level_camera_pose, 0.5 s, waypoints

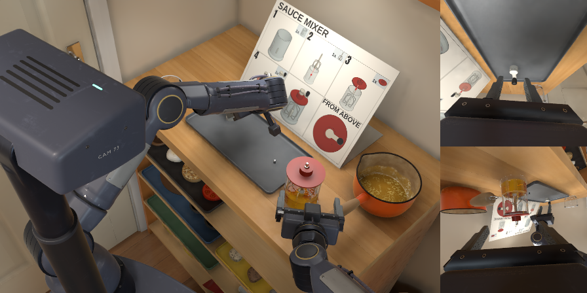R 201 913 620, 15 37 92, -99 0 16, 110. L 54 996 981, -33 79 52, -85 0 -53, 45. Base. Camera 1065, 0 76 65, 100 0 0
R550728405515537592401500516110 L514749495467579552415500447045 B500500500

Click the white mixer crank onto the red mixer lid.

L509761502468579553414500448045
